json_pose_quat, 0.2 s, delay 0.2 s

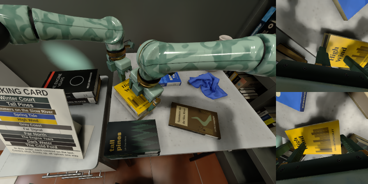R 486 40 829, 15 17 -97, -65 -72 -23, 110. L 575 135 816, -8 -9 -99, -66 -74 12, 0. Base. Head 9 52. Camera 222 12 1193, 61 9 -78, 15 -99 0
{"right": {"position": [0.486, 0.040, 0.829], "rotation": [0.106, -0.927, 0.357, -0.041], "gripper": 0.110}, "left": {"position": [0.575, 0.135, 0.816], "rotation": [0.056, 0.932, -0.358, -0.021], "gripper": 0.000}, "base": [0.000, 0.000, 0.000], "head": [0.150, 0.900]}

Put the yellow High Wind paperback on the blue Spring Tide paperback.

{"right": {"position": [0.503, 0.007, 0.837], "rotation": [0.126, -0.964, 0.231, -0.031]}, "left": {"position": [0.558, 0.107, 0.821], "rotation": [0.070, 0.970, -0.231, -0.016]}}
